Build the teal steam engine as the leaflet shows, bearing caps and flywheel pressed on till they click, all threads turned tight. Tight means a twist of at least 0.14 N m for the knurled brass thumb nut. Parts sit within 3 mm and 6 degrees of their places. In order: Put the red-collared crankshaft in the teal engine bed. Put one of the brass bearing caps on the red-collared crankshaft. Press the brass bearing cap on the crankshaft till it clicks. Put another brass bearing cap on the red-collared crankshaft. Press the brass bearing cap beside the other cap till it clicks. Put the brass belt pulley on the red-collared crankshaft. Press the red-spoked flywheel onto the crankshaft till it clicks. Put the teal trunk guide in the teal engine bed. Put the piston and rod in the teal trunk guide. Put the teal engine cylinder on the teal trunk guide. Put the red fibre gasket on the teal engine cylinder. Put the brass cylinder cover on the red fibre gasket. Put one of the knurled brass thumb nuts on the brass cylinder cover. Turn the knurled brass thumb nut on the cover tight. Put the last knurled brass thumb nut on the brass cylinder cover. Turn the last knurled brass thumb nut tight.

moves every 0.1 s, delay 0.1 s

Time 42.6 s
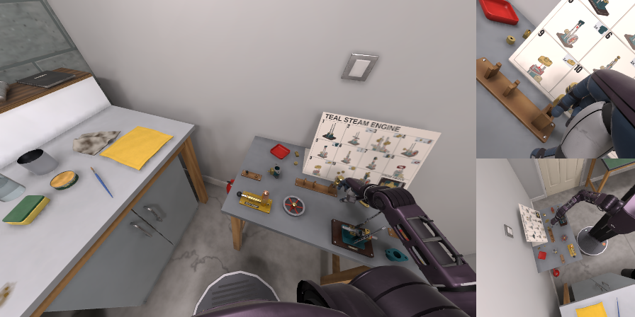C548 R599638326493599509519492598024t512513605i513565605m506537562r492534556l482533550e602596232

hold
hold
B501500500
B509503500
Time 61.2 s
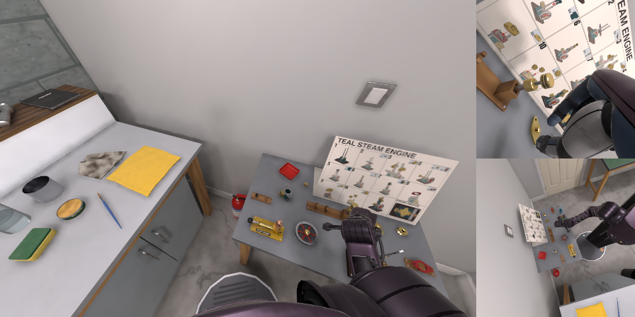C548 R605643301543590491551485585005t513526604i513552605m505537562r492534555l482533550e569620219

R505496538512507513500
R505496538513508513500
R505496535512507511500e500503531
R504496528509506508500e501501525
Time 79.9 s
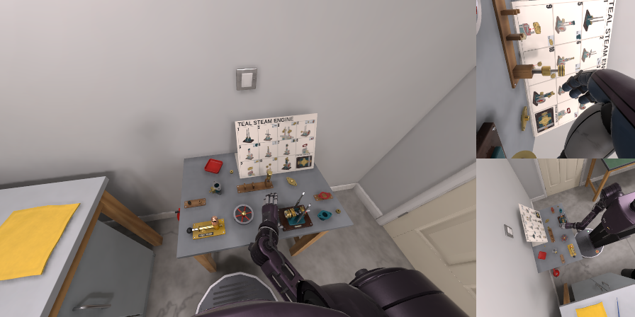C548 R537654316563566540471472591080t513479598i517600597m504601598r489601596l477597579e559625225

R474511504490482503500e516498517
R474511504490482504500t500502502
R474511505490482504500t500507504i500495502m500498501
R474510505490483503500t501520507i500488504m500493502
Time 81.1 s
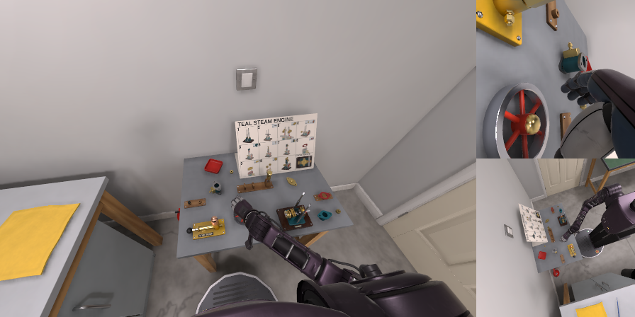C548 R506667321524588541418495557080t513481599i517598599m504598601r489599597l476595581e569623251

hold
hold
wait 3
R498500499
hold
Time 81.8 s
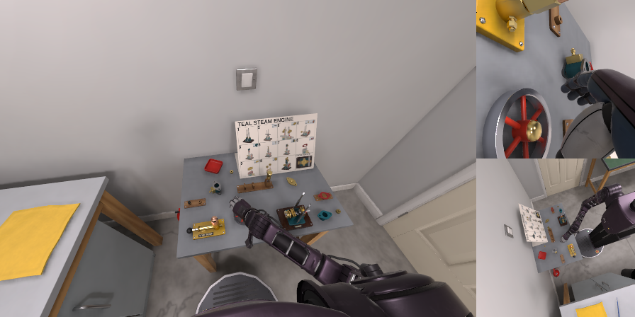C548 R506667321522589540417496555080t513481599i517598599m504598601r489599597l477595581e569622253

hold
hold
R500507500
R500514499500501501500
R499518498
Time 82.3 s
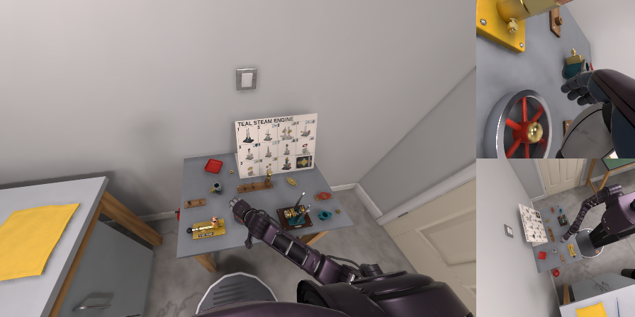C548 R505668321522589540417496555080t513481599i517598599m504598601r489599597l477595581e569623253

R499517498
R499511499
hold
hold
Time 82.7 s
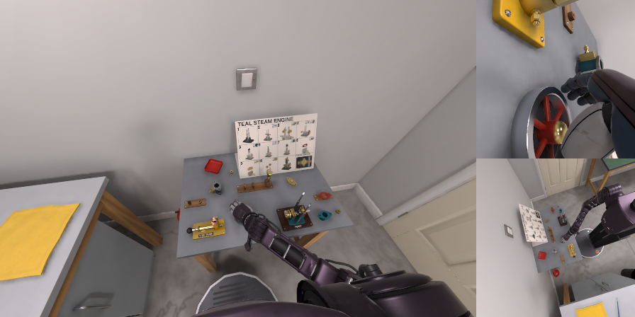C548 R505675321522589540417495556080t513481599i517598599m504598601r489599597l477594581e567624251

Rt500505502i500496503m500495503r500493504l500493505
Rt500506503l500491506
Ri500495503m500494503r500493503l500492505
Ri500494503m500494502r500493502l500496502
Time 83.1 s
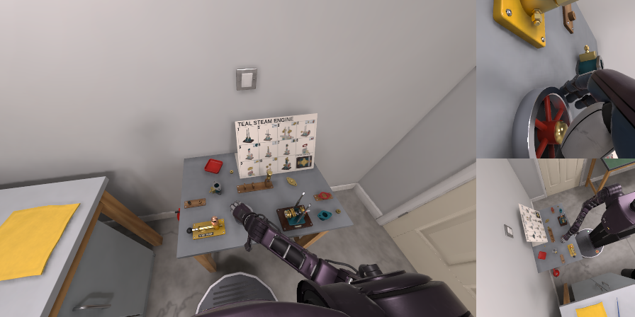C548 R505675321522589540417495556080t513485601i517595601m504594603r489593601l477586587e567624251

Ri500494503m500495502r500494501l500495502
Rt500504502m500495501r500497501l500495502
Ri500496502r500494500l499495502
Ri501500500m500495500l499495501
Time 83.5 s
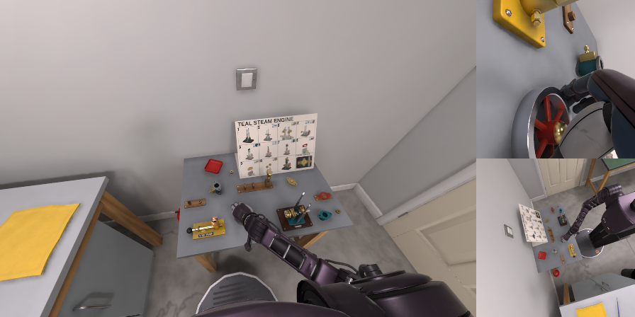C548 R505675321522589540417495556080t513487602i517590604m504588605r489587602l478577591e567624251

Rt500502500i501499500m500499500r500497500
Rt500516504i500492503m500496501l499510496
Rt501530505i500484504m500493501
R500501500t501541503i499479505m500489501
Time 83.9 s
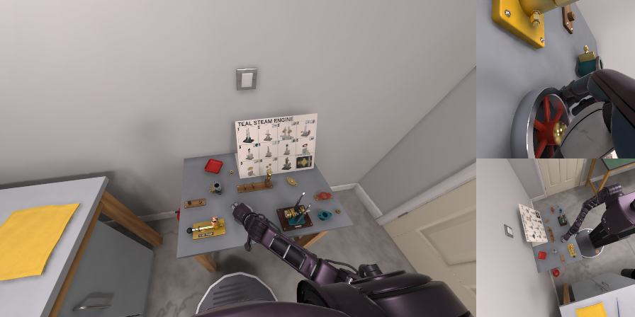C548 R505674321522589540417495556080t513488603i517589604m504587605r489584602l477576591e567624251

R499500501m500488500
R499493501t501538502l500502499
R499485501i500479504m500487500
R499478501t500536501i499478504
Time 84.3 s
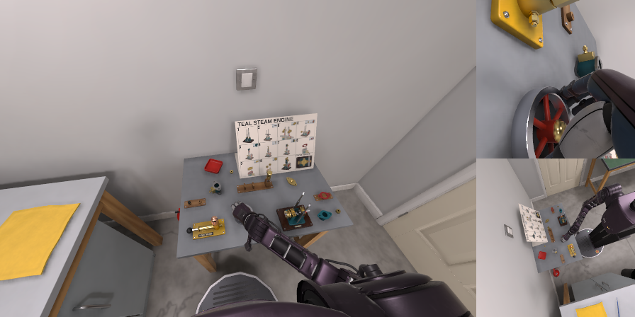C548 R505673320522589540417495556080t513492604i518590604m503588605r489584602l477582589e568624251

R499477500
R499484499
Rm501485500
hold
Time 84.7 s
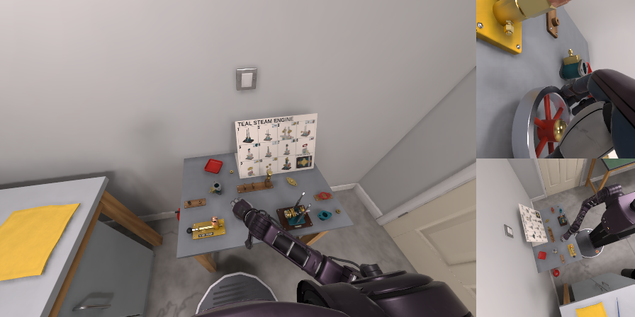C548 R505666320522589540417495556080t513493604i517590604m503588605r489584602l477582589e570623252

hold
R503493504498502503500
R509487509495504506500t499534501
R517480515492507509500
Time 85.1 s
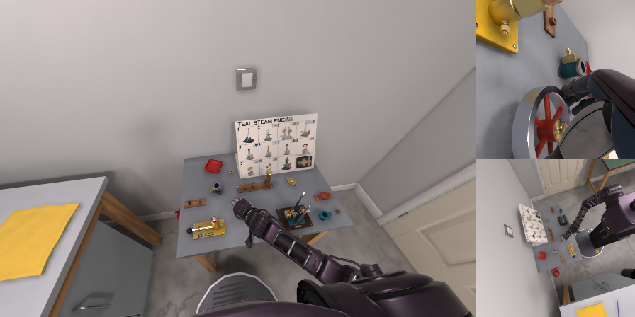C548 R506665322520590538418494557080t513492604i518590604m504588605r489584602l477582589e570622253

R522477517489509511500
R525476518488509512500
R527479517488509512500
R530482516489509513500
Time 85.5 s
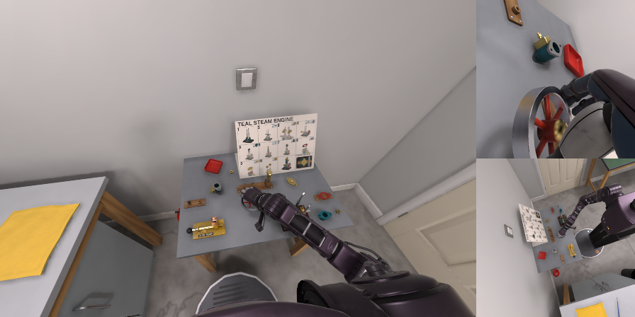C548 R515656328509597522427492568080t512492604i518589604m504588605r489584602l477582589e578617258

R532484515489509513500
R534485514489509513500
R535486514488510512500
R535487514488510512500
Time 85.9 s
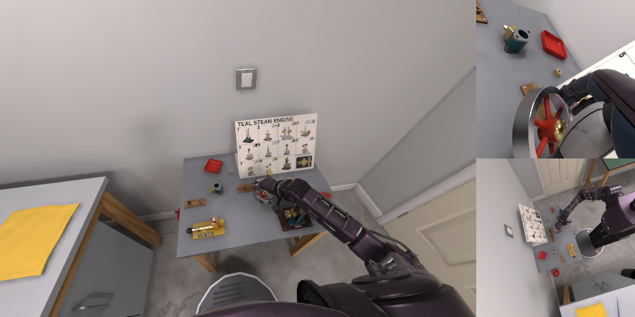C548 R528650333493600506438491578080t512492604i518589604m504588605r489584602l477582589e588608262

R534486514488509513500
R535486514489509513500
R535486514489510513500t502534502i499478504m500484501
R535487513488510513500
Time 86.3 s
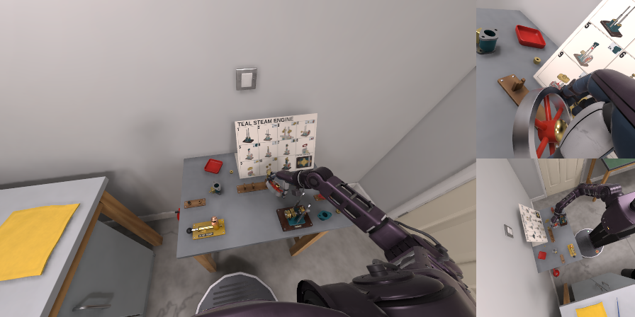C548 R542645339475596492450494586080t511492604i518589604m504588605r489584602l477582589e595599264

R533488512488509512500
R533490509489509512500
R532494504489509512500
R531502494489509513500
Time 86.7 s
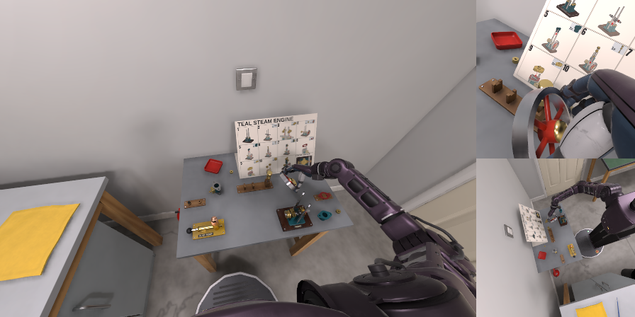C548 R555641343457588481462501593080t512492604i517589604m503588605r489584602l477582589e598595266

R529507487488509513500
R528512481488510512500
R527514478488509512500
R527516476489509512500
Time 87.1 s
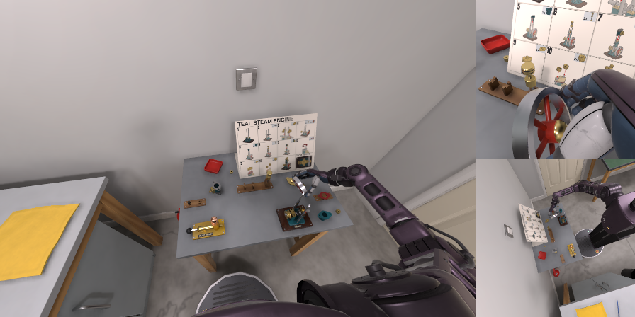C548 R567644337439575475474511596080t512492604i517589604m503588605r489584602l477582589e599595262

R527515476489509512500t503533502i499478504
R527516477488509512500
R526516477488509513500
R522519477489509512500
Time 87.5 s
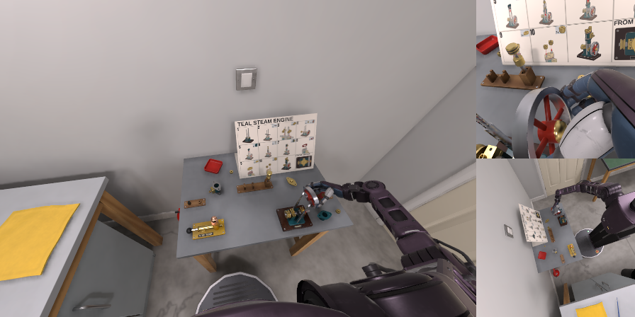C548 R578650328423558473483523596080t512492604i517589604m503588605r489584602l477582589e599597258

R515521478490508511500e494507505
R501522485493504507500e494506507
R491519492e493507505
R489512497e495506502
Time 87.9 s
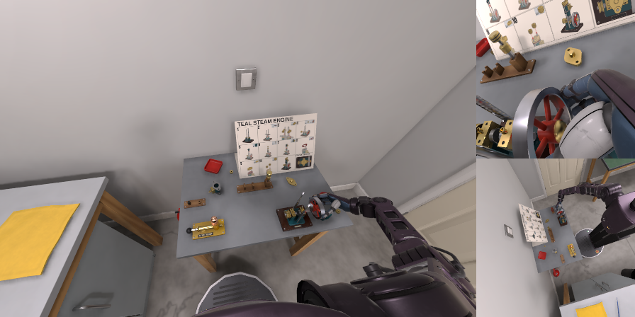C548 R582658321414544474488532594080t512492604i517589604m503588605r489584602l477582589e596600259

R494504499
hold
hold
hold
hold
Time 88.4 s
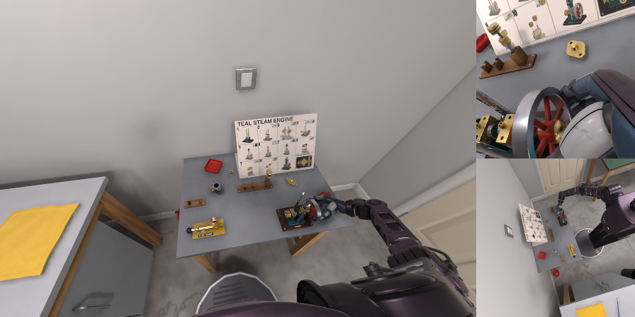C548 R580661321414544474488532594080t512492604i517589604m503588605r489584602l477582589e595601259

hold
R500498499
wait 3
R495499499499502502500
R491499498499503504500t501532502i499477504m502484501
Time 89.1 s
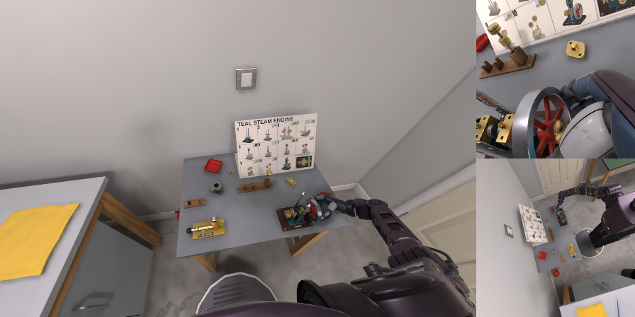C548 R580661320414544474488532594080t512492604i517589604m503588605r489584602l477582589e595601259

R490499498499503504500
R492499498
R493499499
R494499499
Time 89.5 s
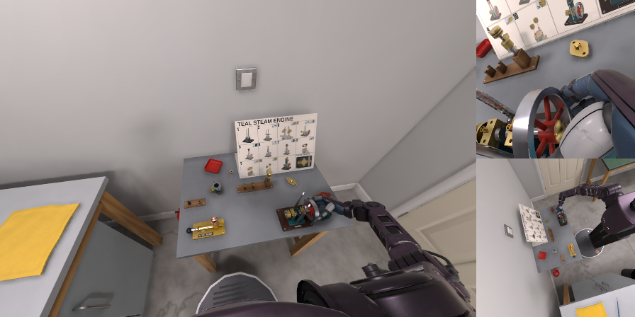C548 R577661320412540476490533594080t511492604i517589604m503588605r489584602l477582589e595602257

R496498499
hold
hold
hold
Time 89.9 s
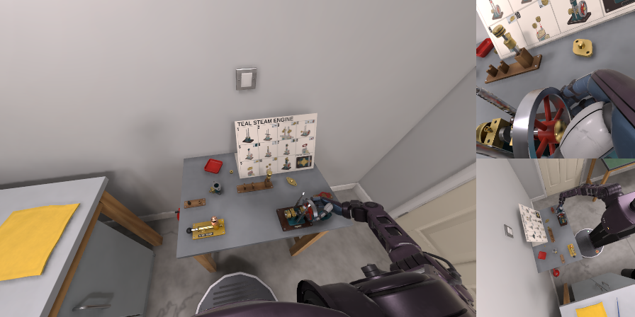C548 R576660320412540476490533594080t511492604i517589604m503588605r489584602l477582589e595602256

R496499499
R494499499t503532503i498477504
R492499498
R492499498
R492499499
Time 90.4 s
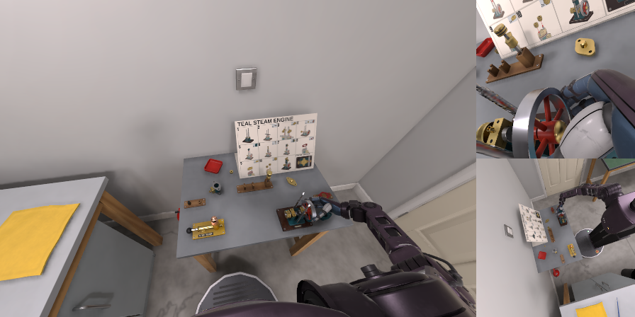C548 R574661320412540476490533594080t511491603i516588604m503587606r489584602l477582589e595603255

R493499499
hold
hold
R496500499t505533503i499479504
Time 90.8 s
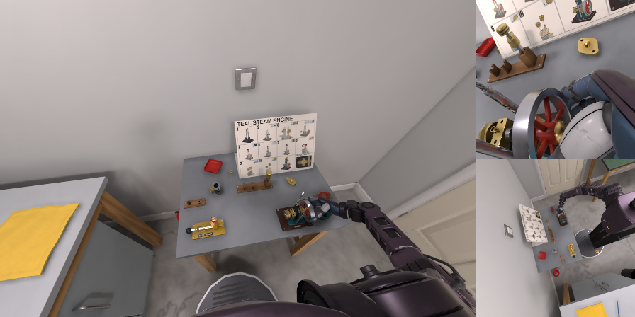C548 R572660319412540477490532594080t511490603i516588604m503587606r489584602l477582589e595603253

R498500499
R500500499
R502499499
hold
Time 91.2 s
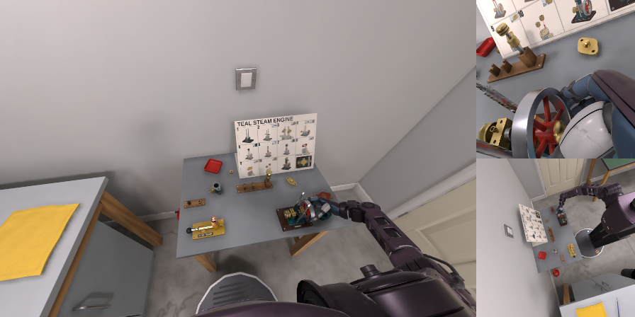C548 R573660320412540477490532594080t512491604i516589604m503587606r489584602l477582589e595603254

R501499500
hold
Rt501532503i499477504
hold
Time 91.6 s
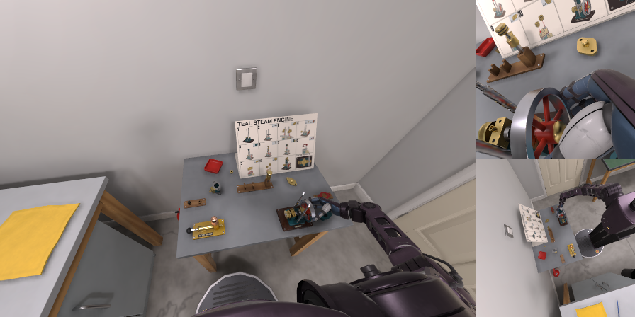C548 R574661319412540476490533594080t513491604i516589604m503587606r489584602l477582589e595603254

R499499500t500516503i500489503m501493501l500501500
Rt501500500i500501500m500500501l500501500
Rt501498500i500502499m500502500r500502500l500502499
Rt501497499i500504498m500504498r500505500l500503498
Rt501493496i500508494m500509494r500513496l500510493
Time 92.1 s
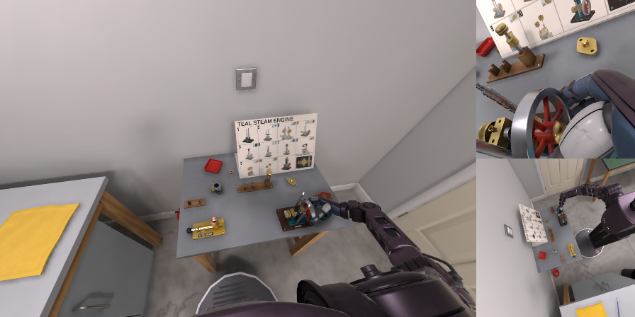C548 R574661320411540476490533594080t513488603i517591604m503589606r489584602l477583589e595603254

Rt500491495i501510493m500508495l500509494
Rt499494497i501506496m500504498
Rt499499499i501500500
hold
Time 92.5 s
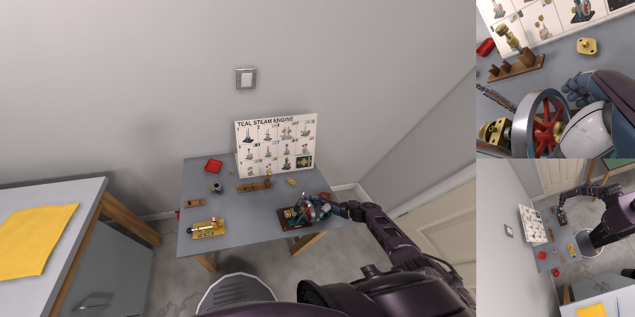C548 R574660320411540476490533594080t513480598i517599598m503597601r489596599l477589585e595603255

Rt500501500i500497502
Rt500502500
hold
R504498501
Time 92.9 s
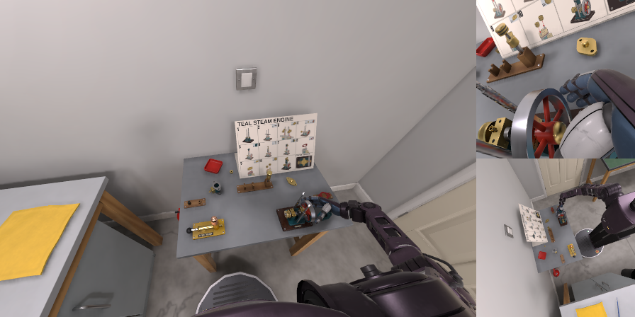C548 R574661320412540476490533594080t513482599i517596600m503596602r489597598l477590584e595603254

R513494502
R522488504
R528483504
R524483504
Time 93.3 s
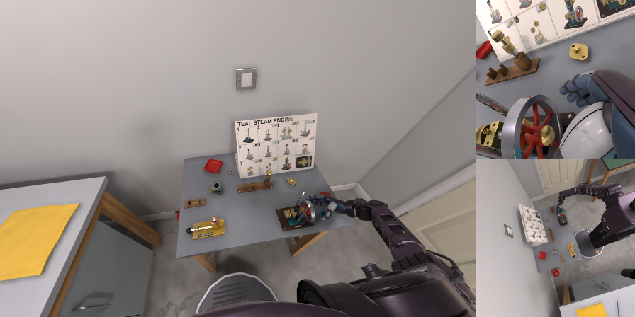C548 R580658321411540477490533594080t513483599i517596600m503596602r489597598l477590584e596601257

R512490502
R502497500
hold
Rl499503498
hold
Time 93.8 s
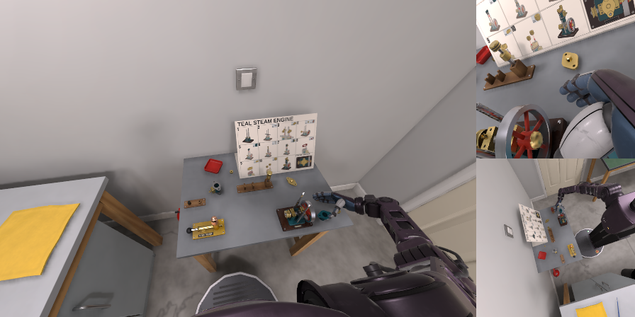C548 R585654321412540476490533594080t513483599i517596600m503596602r489597598l477591584e597599259

Rt500500501i499499501m500494501r500499501
Rt500502502i498497502m500474499r500482503l500494503
Rt500505503i496495503m501448481r501450491l502468508
Rt500506503i496494503m502451468r502443470l505445491
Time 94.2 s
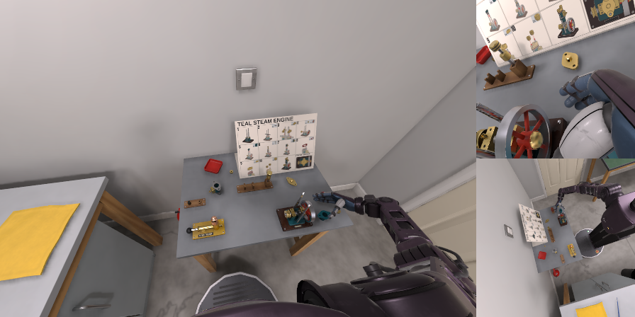C548 R585654321412540476490533594080t512484601i516594602m503579602r489586601l477589585e597599260

Rm503470464r501458457l505449468
Rm502490478r502484466l504473463
Rr501497484l501494477
Rm500499496
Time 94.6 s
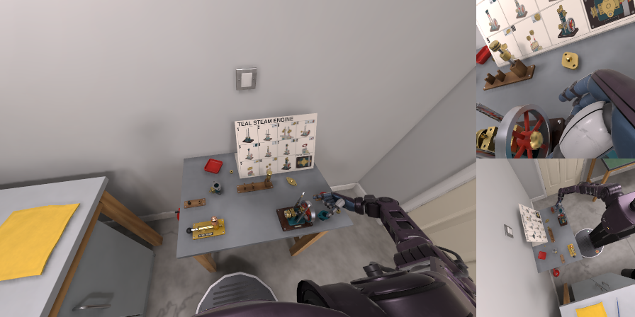C548 R585654321411540476490533594061t512489603i513589604m505537565r491533559l482532556e597599260

Rt500505502i500494502r500500498l501500496
R500500499500504498500
R501501498500508496500
R502501496500513494500t500505501i500496501l500500499
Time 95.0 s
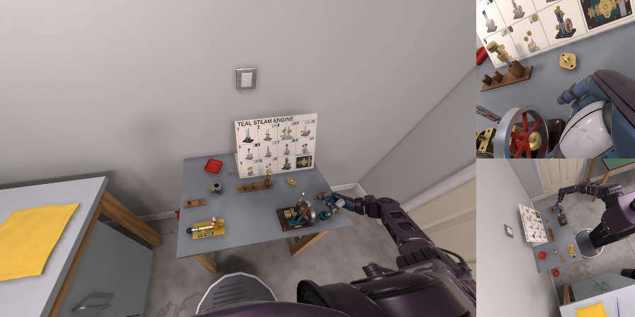C548 R586655321412542479494533594055t513493604i513584605m505537562r492533556l482533551e598599258

R502501496500516493500t500518502i500484502m500500498r500501498l500500498e512490468
R502502496500518493500t500508501i500494501m501500500r500501500l500500499e511488467
R502502496501518493500t501520501i501481501m500500498r500500498l500501498
R502502496501518493500t500491498i500510498m500500501r500500501l500500501
